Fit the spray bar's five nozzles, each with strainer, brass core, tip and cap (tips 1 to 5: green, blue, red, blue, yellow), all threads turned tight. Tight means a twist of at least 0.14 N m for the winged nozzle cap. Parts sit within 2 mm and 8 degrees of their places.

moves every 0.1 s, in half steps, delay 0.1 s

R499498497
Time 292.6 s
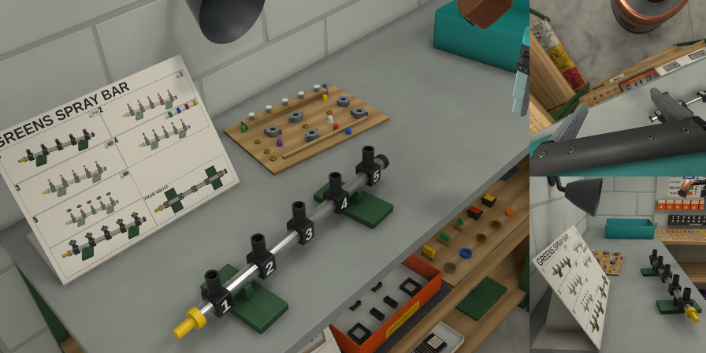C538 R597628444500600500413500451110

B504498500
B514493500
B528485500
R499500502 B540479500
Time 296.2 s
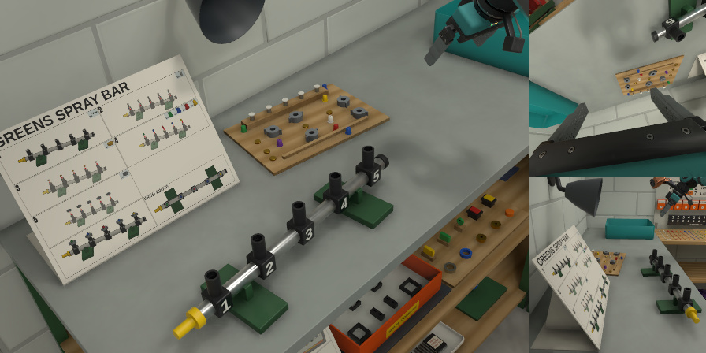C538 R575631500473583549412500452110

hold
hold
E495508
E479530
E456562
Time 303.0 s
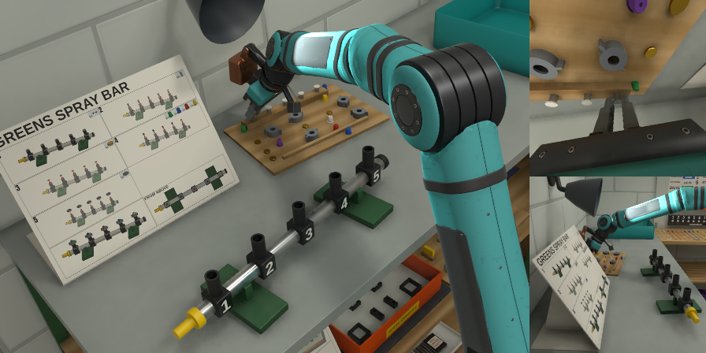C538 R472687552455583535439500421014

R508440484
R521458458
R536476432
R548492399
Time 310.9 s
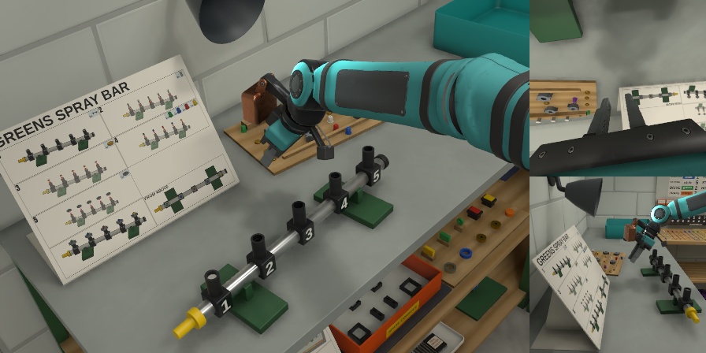C538 R485672485457584532440500420026

R532518667492490486500
R526518668491488484500
R514516668491490484500
R502516666493490486500
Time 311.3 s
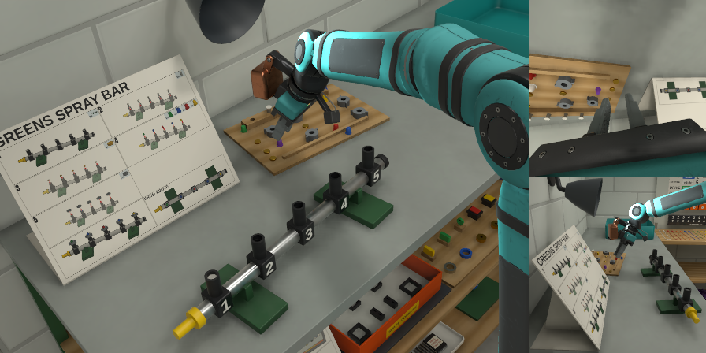C538 R490675512461589526445500417026

R484516664494492487500
R470518660495492489500
R461520648495494491500
R461522630
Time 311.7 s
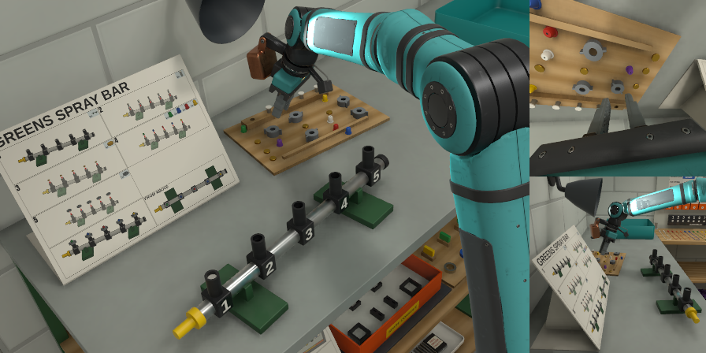C538 R489678538467592519449500414026

R469524599
R478524566
R488518535502500499500
hold
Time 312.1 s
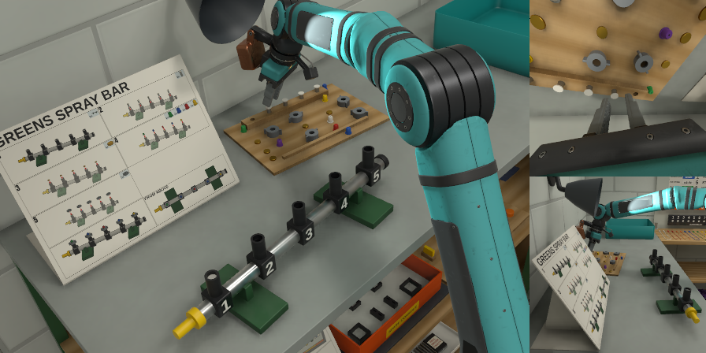C538 R483682557469594517451499413026

R498502504
hold
hold
hold
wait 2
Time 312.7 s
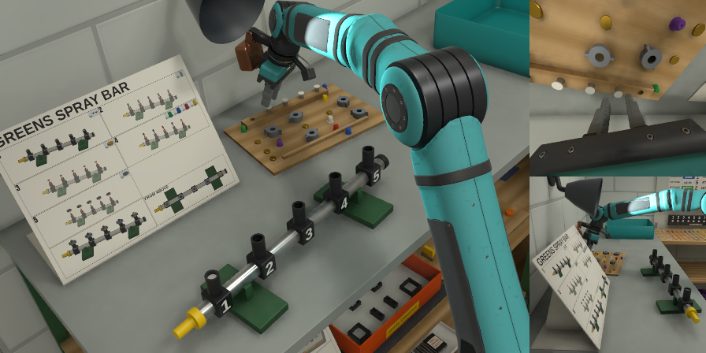C538 R483683559469594518451500413026

hold
hold
R499496498
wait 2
R498504497
R497512495
R497520495
R497522495
hold
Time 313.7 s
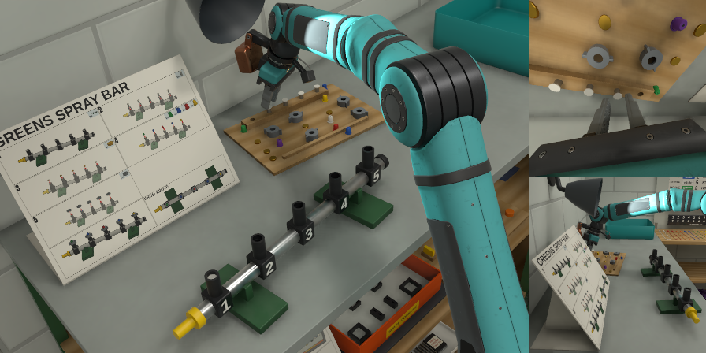C538 R482686558469594518451500413026

R499506498
hold
R501498497500500500486
hold
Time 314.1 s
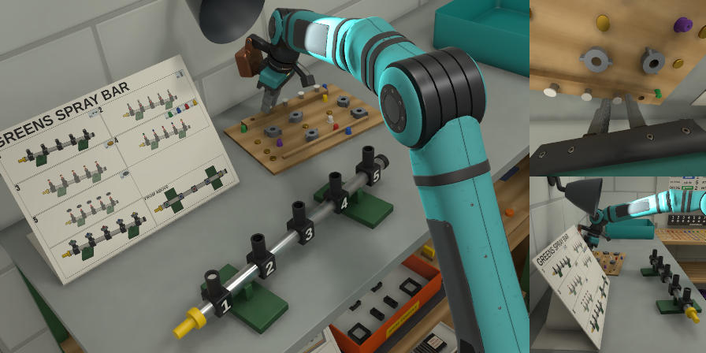C538 R482687558469594518451500413026

hold
hold
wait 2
R499478498
R501458497
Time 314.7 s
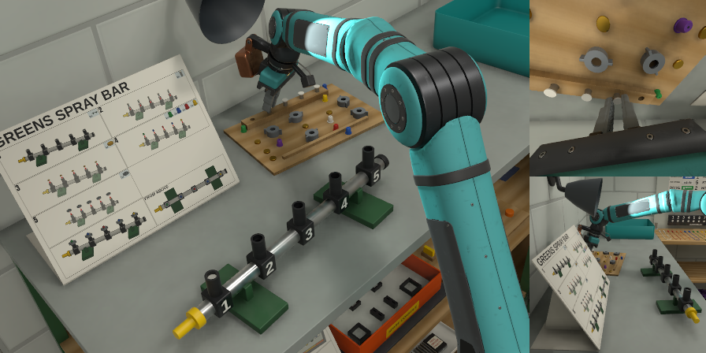C538 R482688558469594518451500413014

R505444493
R512444481
R529462458
R548478434
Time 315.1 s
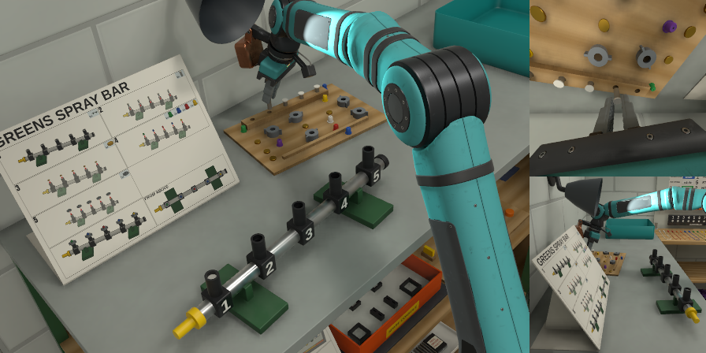C538 R483680557469594518451500413014

R565492403
R568500381
R555498358
R536490344
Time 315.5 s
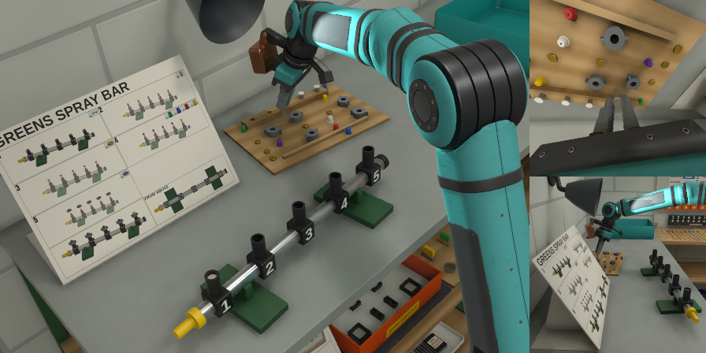C538 R493679542469593518451500413014

R515482335
R500476334
R491472335
R485468336
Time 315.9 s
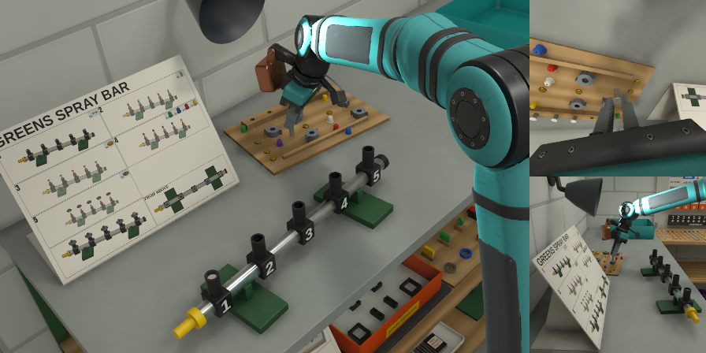C538 R495677517469593518451501413014

R479466335
R476466337
R471464337
R468464339
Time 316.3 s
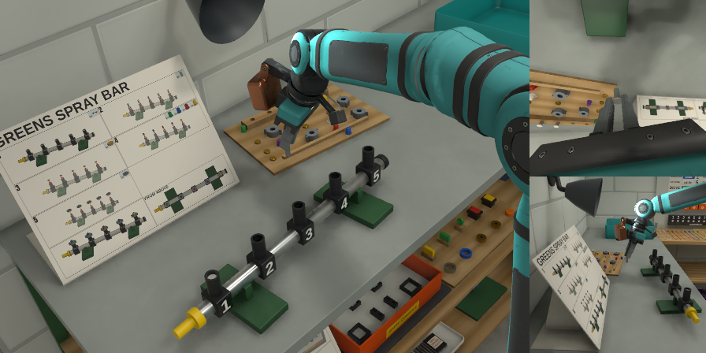C538 R492672491470593518450501413014

R468462339
R468464339
R468464339
R468466339
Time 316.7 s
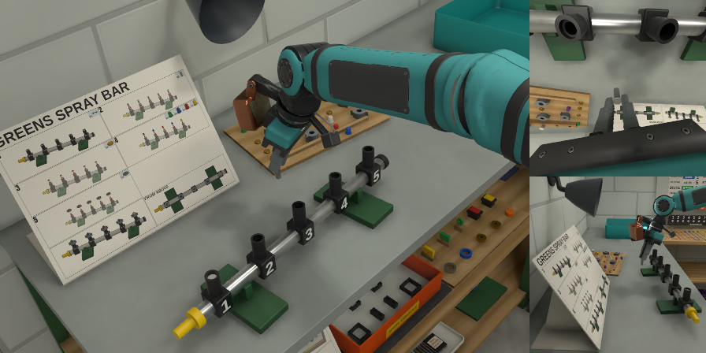C538 R487666466470594518450501413014

R466466340
R467468341
R470474354
R474480370
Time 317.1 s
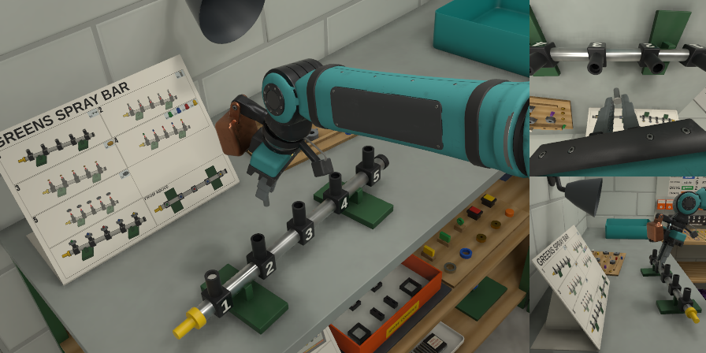C538 R481661440470594518450501413014

R479492399
R487500429
R492504458
hold
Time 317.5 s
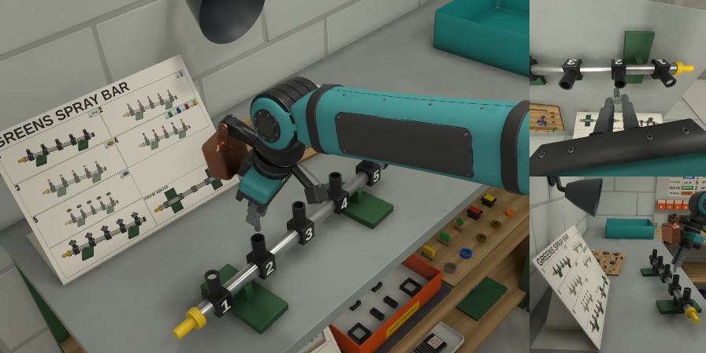C538 R478660425470594518451501413014

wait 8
R502498499
hold
hold
R502508499
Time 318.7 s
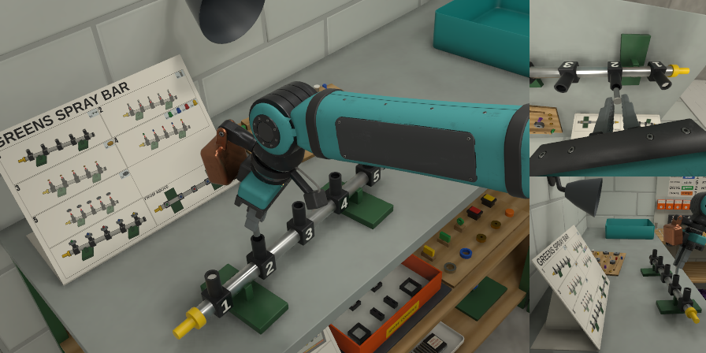C538 R478661423469594518451500413014

R502518499
R502528499
R502532499
R502532499
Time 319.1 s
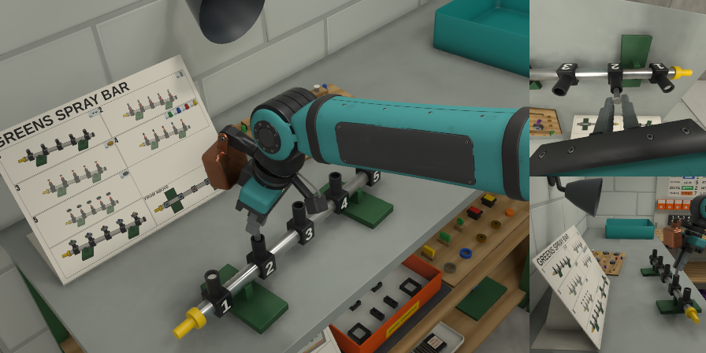C538 R478664423469594518451500413014

R502528499
R502518499
R502510499
hold
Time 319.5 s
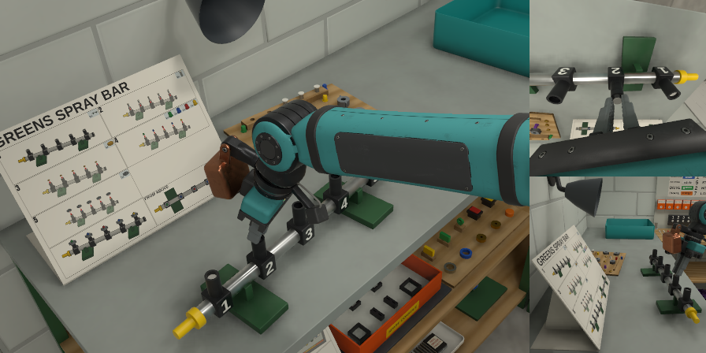C538 R478668423469594518451500413014

hold
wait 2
R502498499500500500508
hold
hold
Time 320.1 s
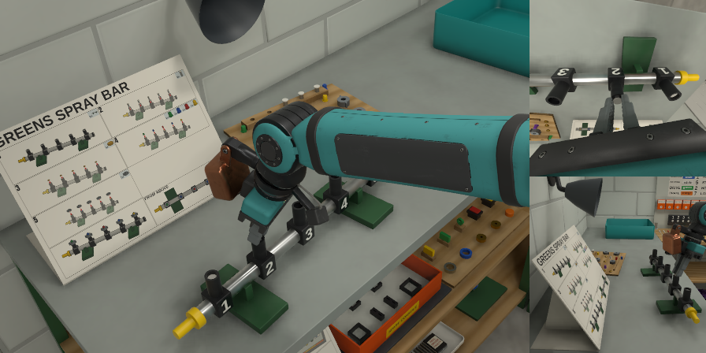C538 R478669423469594518451500413018

hold
hold
R501498497
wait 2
R502486503
R505476513
R516478539
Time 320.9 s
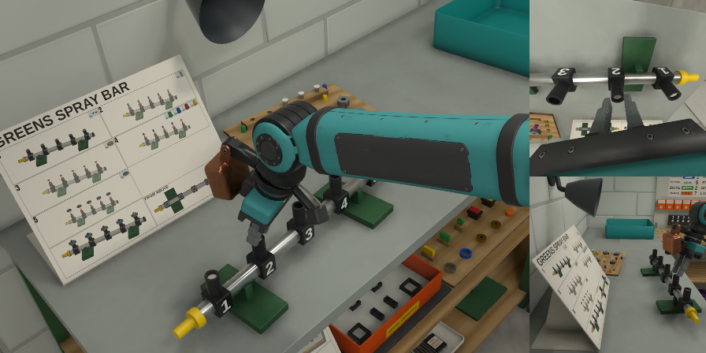C538 R478668424469594517451500413022

R525492569499500498504
R536508604
R544518629498500497500
R550524644497500495500
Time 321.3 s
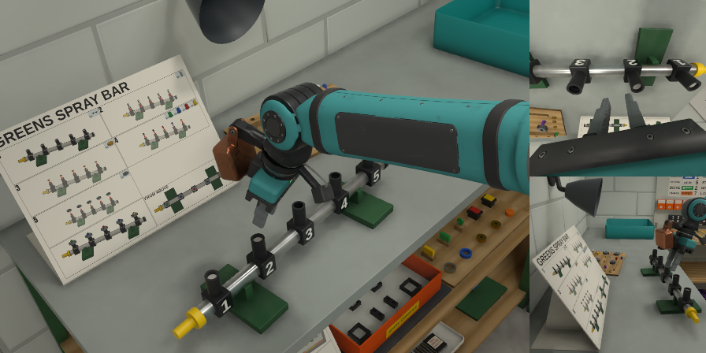C538 R482667435470594517451500413026

R553526651498500492500
R557530654497500490500
R556530657496500489500
R556530657495500487500
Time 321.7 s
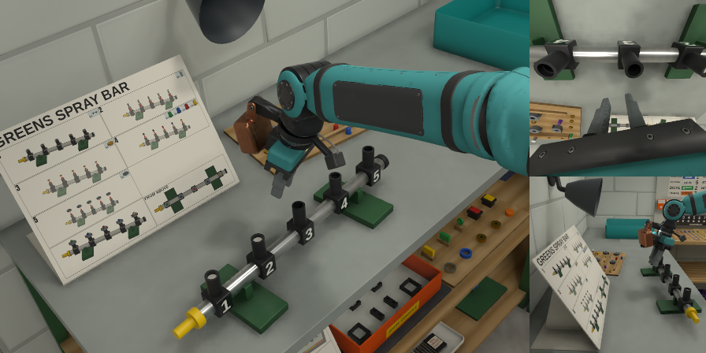C538 R490671459473595514451500413026

R556530657495500487500
R556530657494500485500
R556530657494500485500
R554530658493500483500
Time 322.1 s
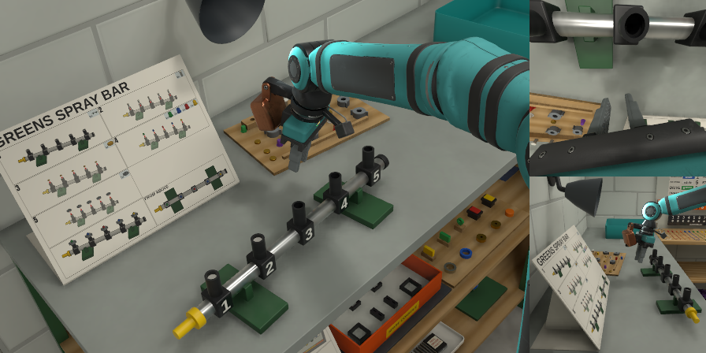C538 R498676484480597511451500413026

R552530657493500483500
R545528658494500485500
R542526660492500486500
R536522661492500486500
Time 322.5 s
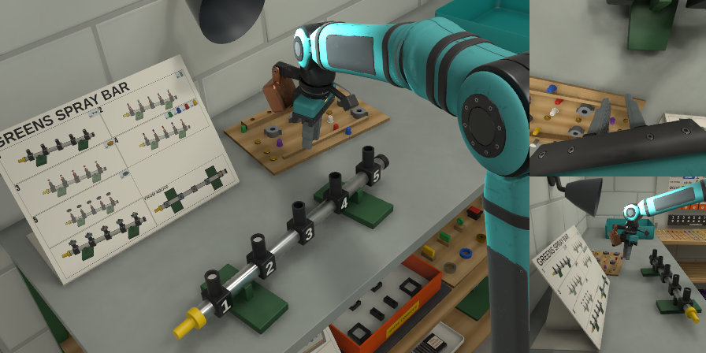C538 R506681509488599506451500413026

R527520662495500487500
R513516662496500489500
R494510661497500490500
R467498649497500490500
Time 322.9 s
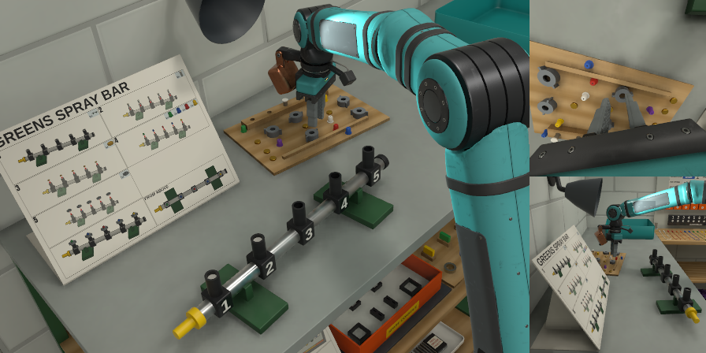C538 R510685535495600502451499413026

R441488636
R422482615499500494500
R419484596
R431496569
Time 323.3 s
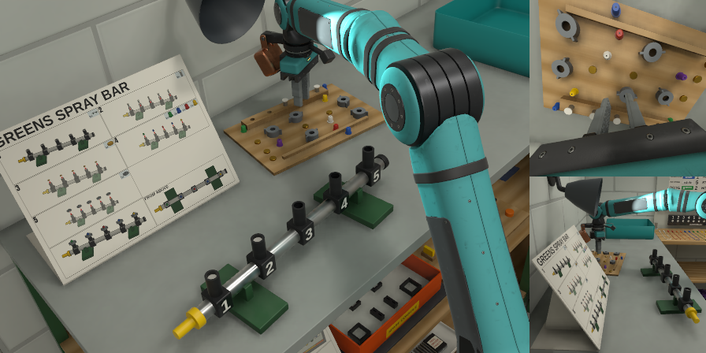C538 R502683557499600500451500413026

R449506547
R470508524500500500500
hold
hold
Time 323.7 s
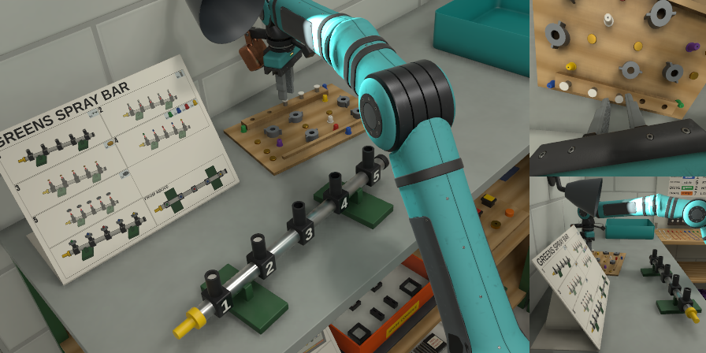C538 R494684565500600500451500413026

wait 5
R498496497
hold
hold
hold
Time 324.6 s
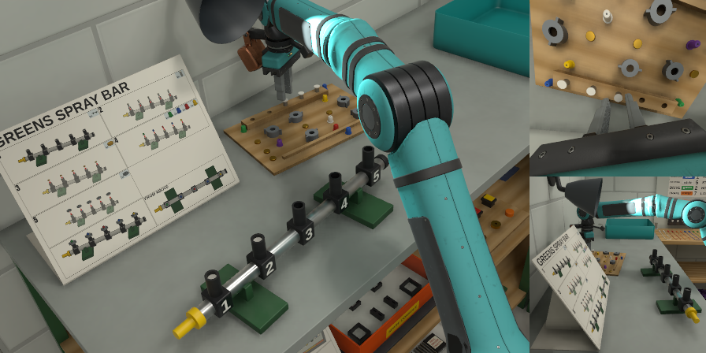C538 R493685565500600500451500413026

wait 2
R499504498
R498510497
R498514497
R498514497
R501508497
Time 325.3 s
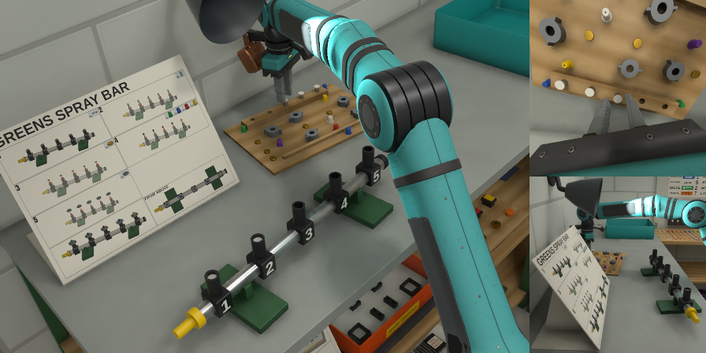C538 R493686565500600500451500413026

R501504497
hold
R499498498500500500486
hold
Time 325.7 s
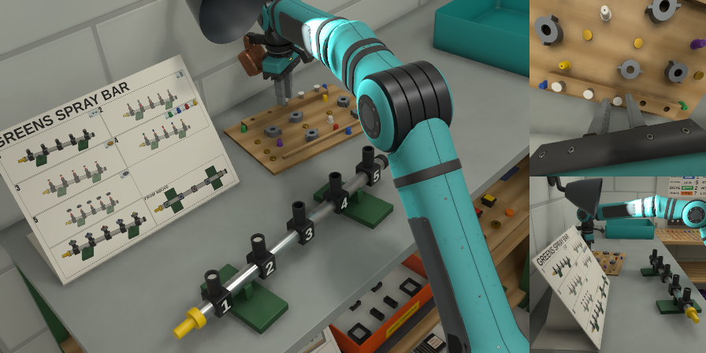C538 R493688565500600500451500413026

hold
hold
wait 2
R501476497
R501456497
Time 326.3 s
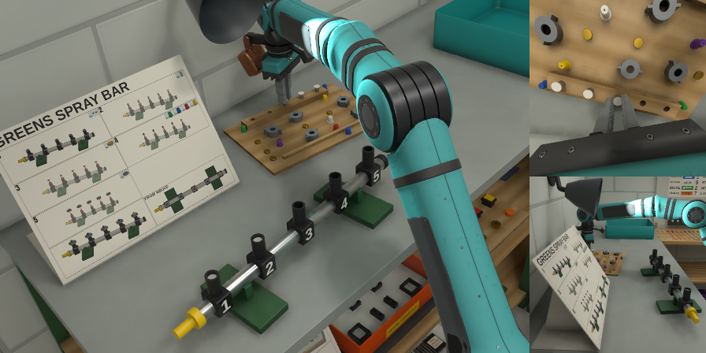C538 R493688565500600500451500413014

R509436492
R523430485
R550446467
R573464450
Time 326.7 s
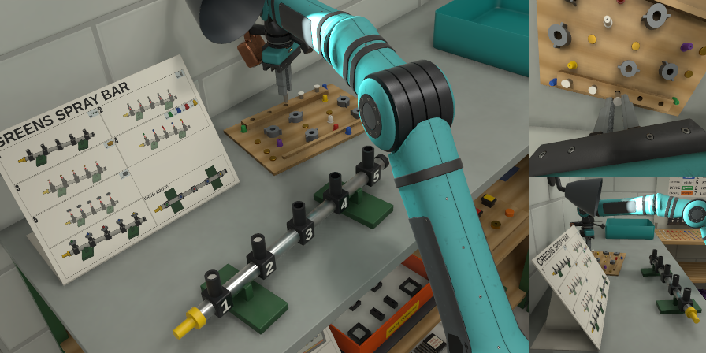C538 R494680564500600500451500413014

R578480422
R569484397
R546482369
R525478348
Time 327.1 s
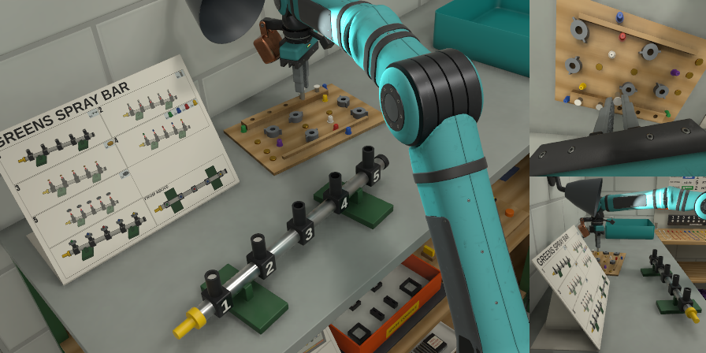C538 R505676554499600500451500413014

R508474335
R496472330
R489470329
R485470330
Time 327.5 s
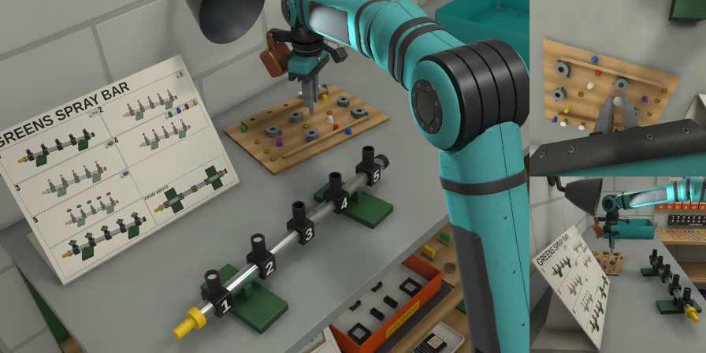C538 R508672530500600500451500413014

R482468329
R479468331
R477468332500500500500
R477468332
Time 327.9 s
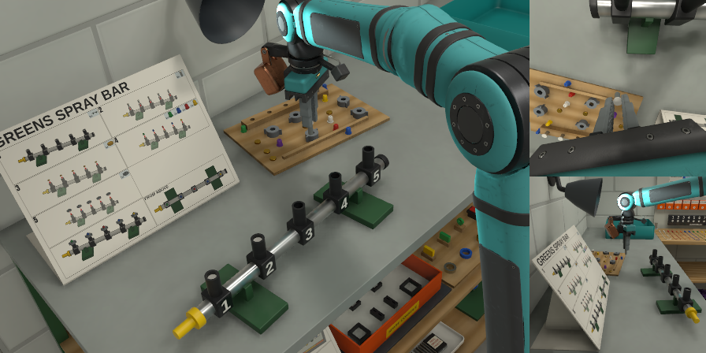C538 R505668503500600500451500413014

R476470330
R476470330
R474470331
R476472335
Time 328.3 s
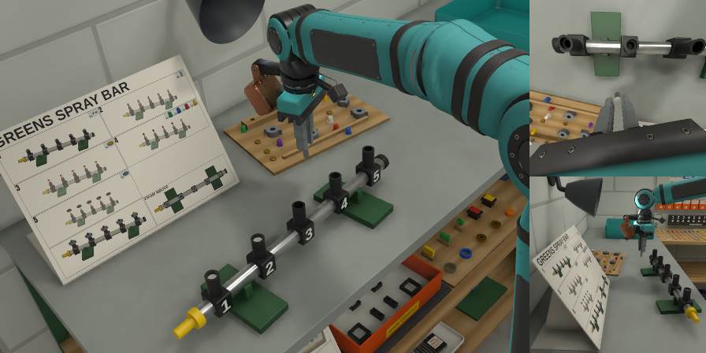C538 R501663476500600501451501413014

R477478345
R480484362
R484494394
R488502426
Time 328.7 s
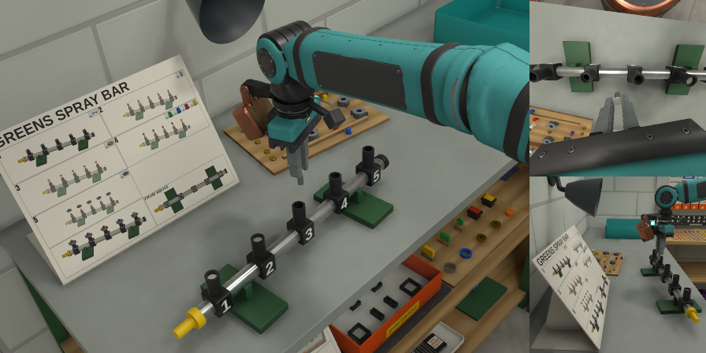C538 R498660451500600501451501413014

R494504457
hold
hold
R500498496
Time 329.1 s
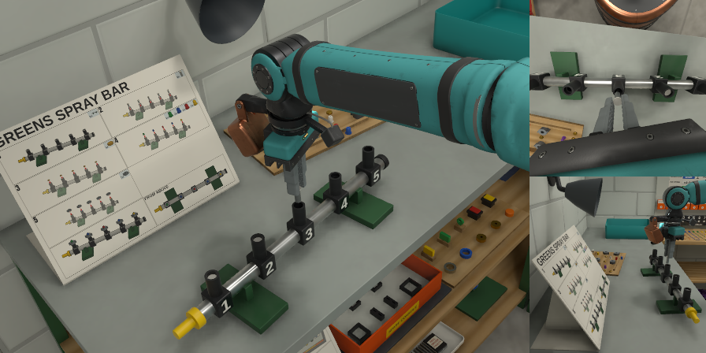C538 R496661442500600501451500413014

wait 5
R502498499
hold
R503500501
hold
hold
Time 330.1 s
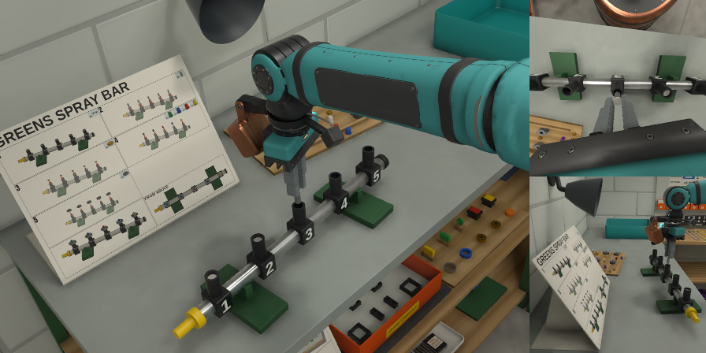C538 R496661442500600500451500413014

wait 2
R503504498
R503512496
R503520496
R501524497
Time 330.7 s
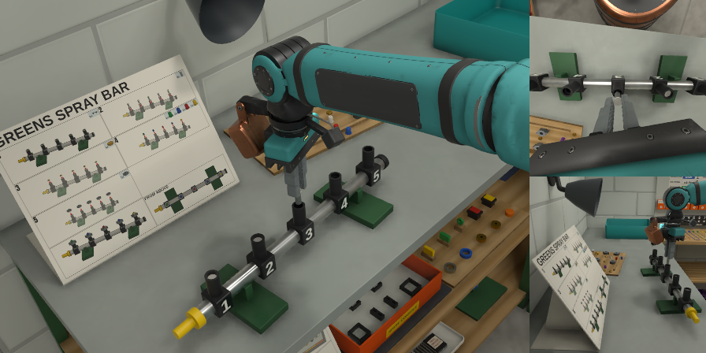C538 R496662442500600500451500413014

R502528499
R502528499
R502526499
R502522499
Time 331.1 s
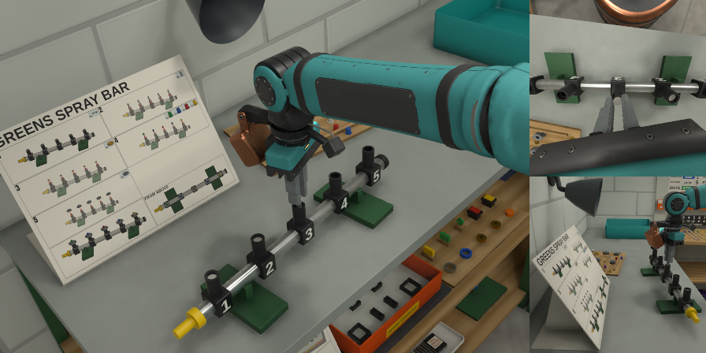C538 R496666442500600500451500413014

hold
hold
hold
hold
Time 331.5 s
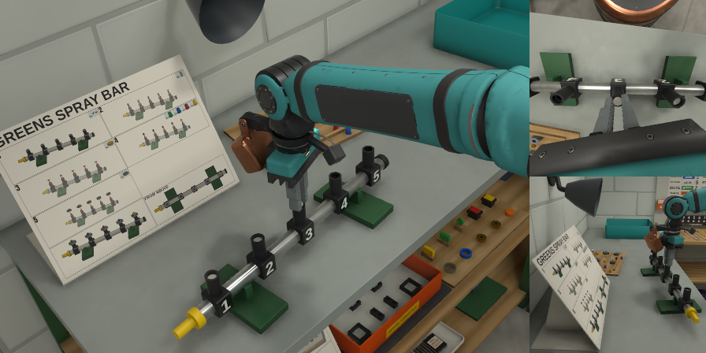C538 R496669442500600500451500413014

R501498497500500500508
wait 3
R502498499
hold
hold
R502486503
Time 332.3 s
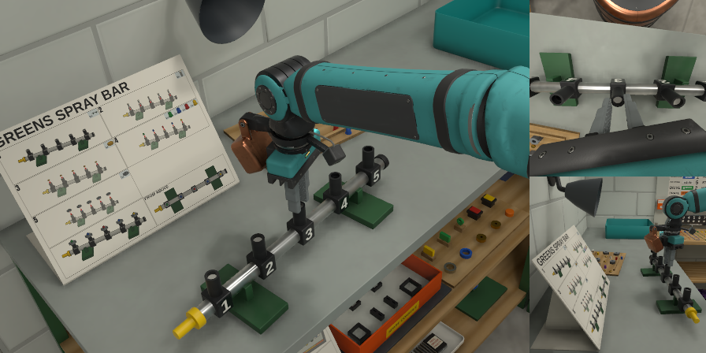C538 R497669442500600500451500413022

R503476514
R508478543
R514490575500500500504
R520506610
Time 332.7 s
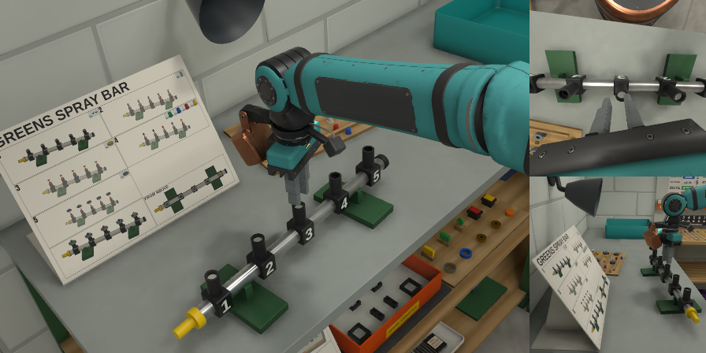C538 R497667445500600500451500413022

R524514638
R529520654
R529522662
R528524665
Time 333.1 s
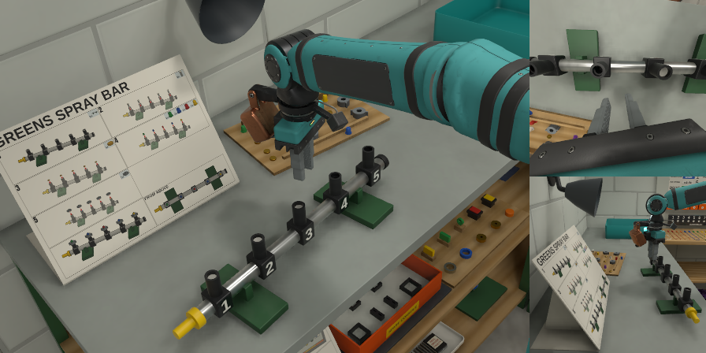C538 R501669467500600500451499413026

R527524666
R523522668
R521522667
R515520669
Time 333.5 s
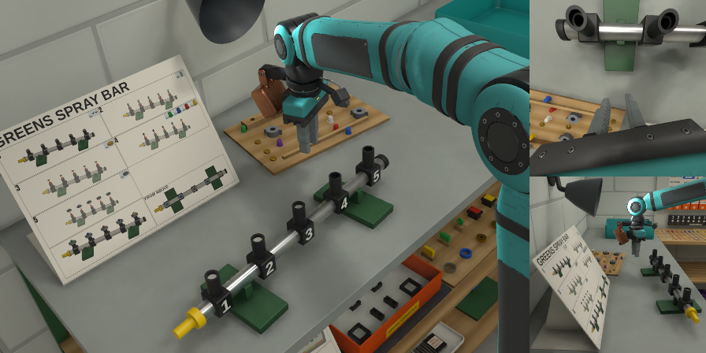C538 R504673493500600499451499413026

R512520668
R505518669
R503518668
R498516668
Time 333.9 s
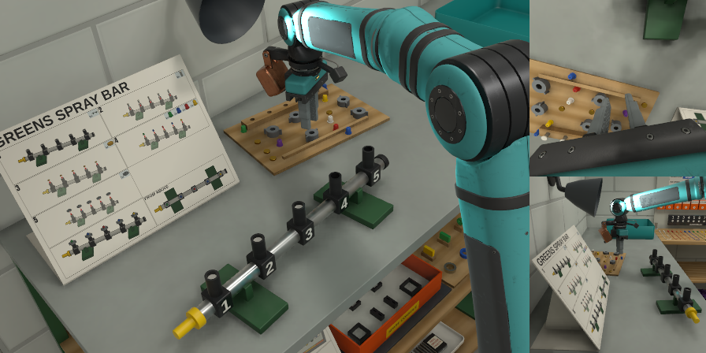C538 R506676521500600499451499413026

R496514669
R492514670
R492516665
R491520652
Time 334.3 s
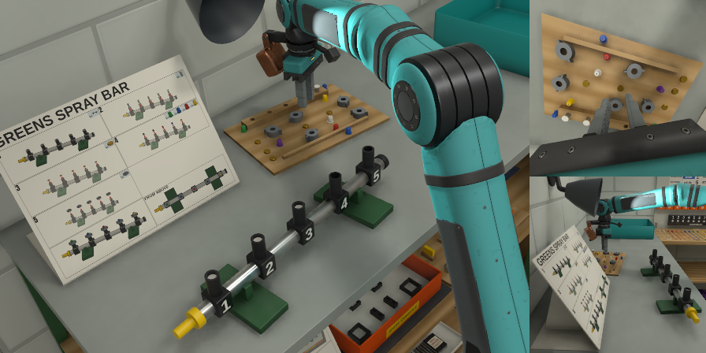C538 R505679548500600499451499413026

R490522634
R492524601
R495524569
R497516536
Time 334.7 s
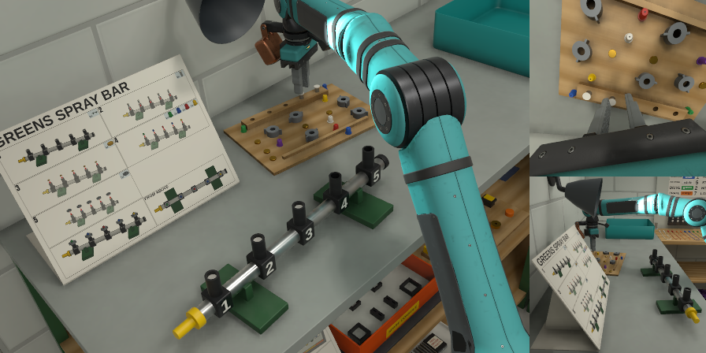C538 R504683569500600499451499413026

hold
hold
hold
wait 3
R498496497
